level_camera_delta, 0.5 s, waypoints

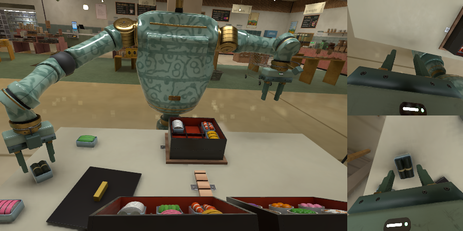R -388 399 457, 1 100 0, 69 -1 72, 60. L 430 238 757, 0 100 1, -100 0 -6, 48. Base. Camera 447, 3 42 91, 100 -7 0

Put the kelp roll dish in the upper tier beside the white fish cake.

R500519500500500500492 L500500500 B500500500
